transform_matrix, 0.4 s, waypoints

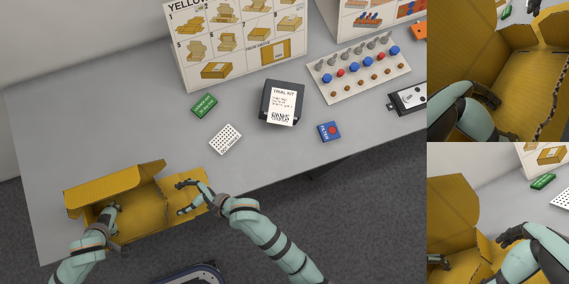R 431 -165 922, 8 93 -37, 90 -22 -38, 70, tips 13 -2 105, 18 80 106, 3 80 105. L 440 27 868, -10 0 -100, -94 33 9, 50, tips 13 -8 105, 17 -71 105, 3 -70 105. Base. Camera 281 -213 1932, 26 -9 -96, -34 -94 0
right matrix: 0.431 0.899 0.077 0.431 0.304 -0.225 0.926 -0.165 0.849 -0.376 -0.370 0.922; gripper: 0.070; thumb: 0.013 -0.002 0.105; index: 0.018 0.080 0.106; middle: 0.003 0.080 0.105
left matrix: -0.333 -0.938 -0.098 0.440 -0.942 0.335 -0.002 0.027 0.035 0.091 -0.995 0.868; gripper: 0.050; thumb: 0.013 -0.008 0.105; index: 0.017 -0.071 0.105; middle: 0.003 -0.070 0.105
base: 0.000 0.000 0.000

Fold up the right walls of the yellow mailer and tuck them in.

right matrix: 0.117 0.944 0.307 0.354 0.251 -0.327 0.911 -0.207 0.961 -0.030 -0.275 0.889; thumb: 0.012 -0.002 0.105; index: 0.018 0.080 0.105
left matrix: -0.333 -0.933 -0.135 0.438 -0.942 0.336 0.001 0.027 0.045 0.127 -0.991 0.856; gripper: 0.059; thumb: 0.012 -0.008 0.105; index: 0.018 -0.072 0.105; middle: 0.004 -0.086 0.108
